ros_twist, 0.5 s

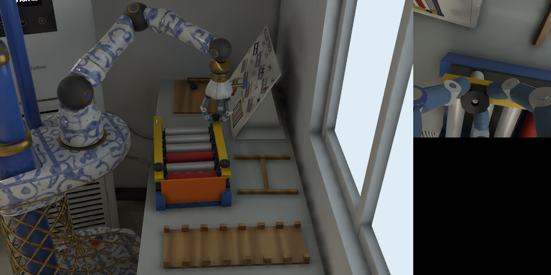R 489 -159 116, -1 1 -100, -69 -72 0, 26, tips 0 -23 146, 13 7 143, -22 12 146. Base. Camera -302 -1437 1071, 41 71 -57, 87 -50 0

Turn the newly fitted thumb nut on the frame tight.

twist: {linear: {x: -0.001, y: 0.000, z: -0.001}, angular: {x: 0.00, y: 0.00, z: -1.43}}
gripper: {position: 0.009}
thumb: {thumb_x: 0.000, thumb_y: -0.003, thumb_z: 0.001}
index: {index_x: 0.000, index_y: 0.000, index_z: 0.000}
middle: {middle_x: -0.001, middle_y: -0.002, middle_z: -0.001}
cmd_vel: {linear: {x: 0.000, y: 0.000}, angular: {z: 0.000}}
